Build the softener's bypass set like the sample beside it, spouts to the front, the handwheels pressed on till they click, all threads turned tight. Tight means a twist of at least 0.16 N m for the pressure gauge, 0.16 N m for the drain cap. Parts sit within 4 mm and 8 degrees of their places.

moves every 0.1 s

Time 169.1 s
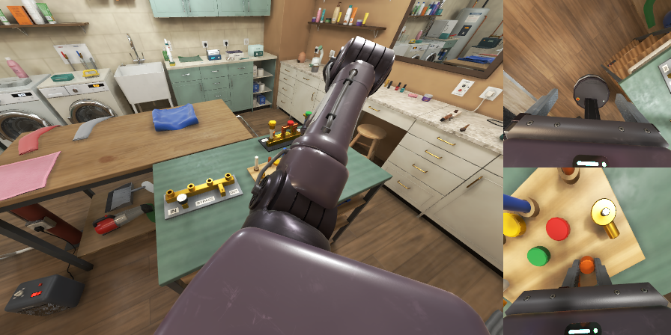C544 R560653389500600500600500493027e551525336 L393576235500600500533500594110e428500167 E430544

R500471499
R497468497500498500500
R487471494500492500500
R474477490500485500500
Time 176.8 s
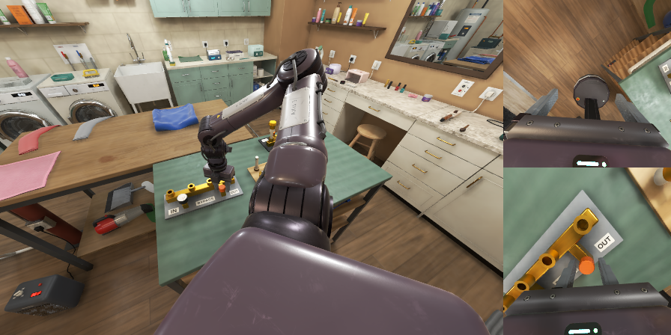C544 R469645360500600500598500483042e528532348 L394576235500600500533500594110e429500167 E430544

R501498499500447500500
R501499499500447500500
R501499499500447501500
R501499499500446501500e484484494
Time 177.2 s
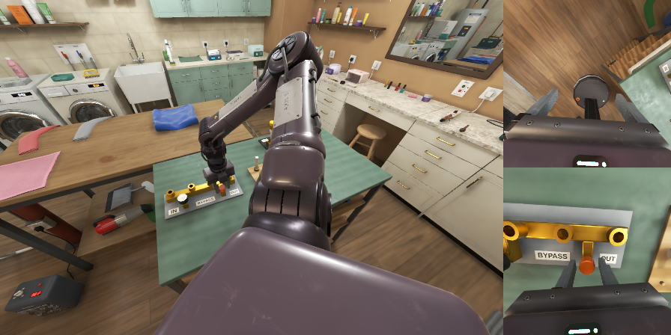C544 R469645360500600500580500560042e523525346 L394576235500600500533500594110e429500167 E430544

R501499499500446500500
R501498498500447500500
R501498498500447500500
R501499499500446500500
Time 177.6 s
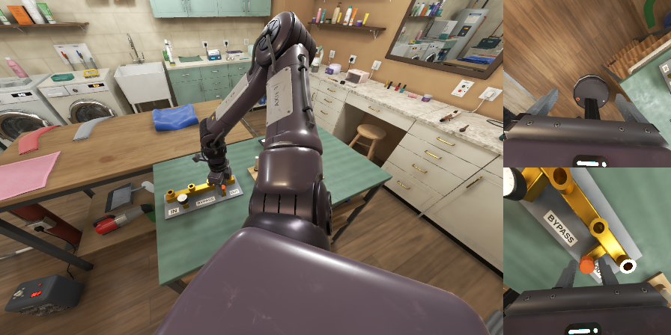C544 R469645360500600500510500599042e516518343 L394576235500600500533500594110e429500167 E430544

R501499499500447500500
R500499499500447501500e486493494
R501499499500447500500e490496496
R501499499500447500500e497500500
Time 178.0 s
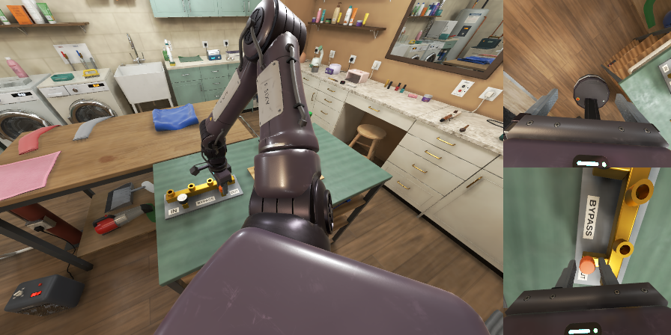C544 R469645360500600500434500575042e510514340 L394576236500600500533500594110e429500167 E430544

R501498499500450500460
R501498499500469500460
R501498499500490500460
hold
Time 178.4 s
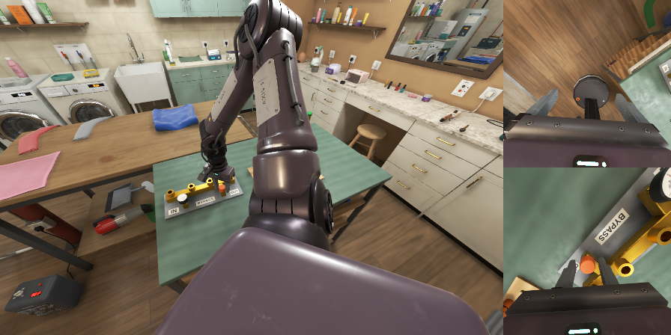C544 R469645360500600500407500536042e509512339 L394576236500600500533500594110e429500167 E430544

R501499499500500500500
R501499499500500500467
hold
hold
hold
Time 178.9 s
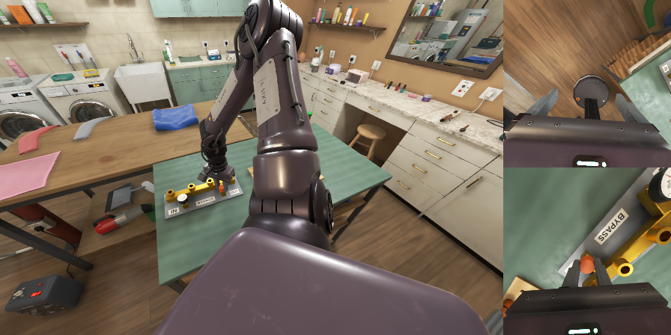C544 R469645360500600500407500536027e509512339 L394576236500600500533500594110e429500167 E430544

R501499499500522500500
R501499499500545500500
R501499499500552500500
R501499499500553500500
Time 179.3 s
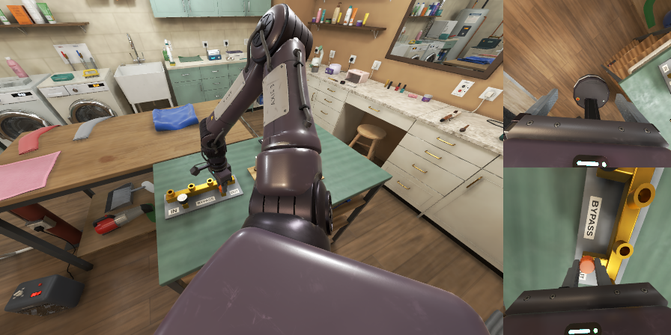C544 R469645360500600500447500585027e514516342 L394576236500600500533500594110e429500167 E430544

R501499499500553500500
R501499499500553500500
R501499499500553500500
R501499499500552500500
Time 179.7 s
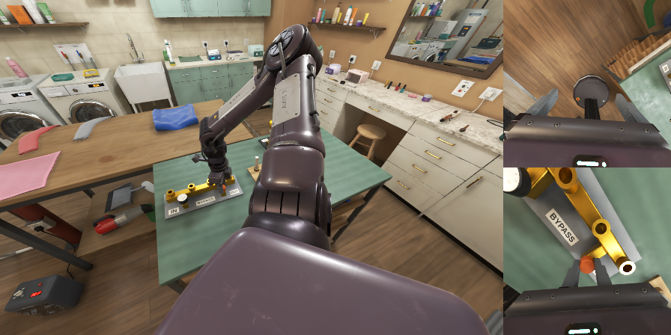C544 R469645360500600500525500597027e522523345 L394576236500600500533500594110e429500167 E430544

R501499499500552500500
R501499499500553500500
R501499499500553500500e508516505
R501499499500553500500
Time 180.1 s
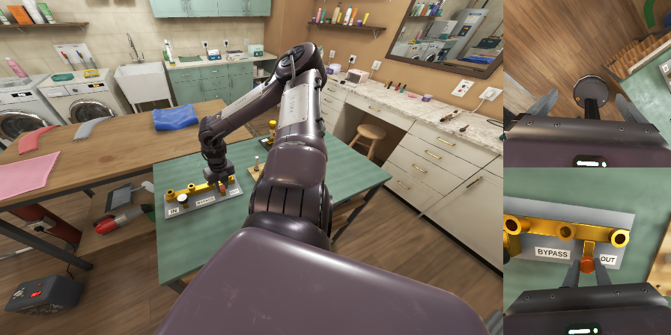C544 R469645360500600500587500549027e528530348 L394576236500600500533500594110e429500167 E430544

R501499499500553500500
R501499499500553500500
R501499499500552500500
R501499499500552500500
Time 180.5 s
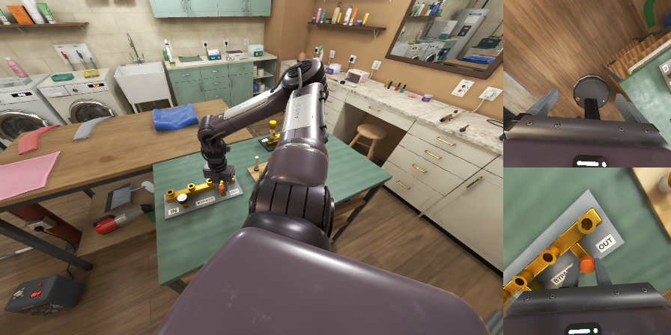C544 R468645360500600500598500480027e532537349 L394576236500600500533500594110e429500167 E430544

R501499499500553500500e504515503
R502499499500553500500
R502499499500553500500
R502499499499553500500
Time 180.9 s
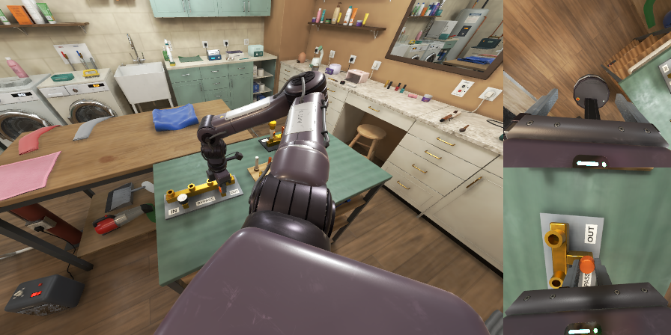C544 R469645360500600501553500415027e534543350 L394576236500600500533500594110e429500167 E430544

R502498499500553500500
R502498499500553500500
R502498499500553500500
R502498499500552500500
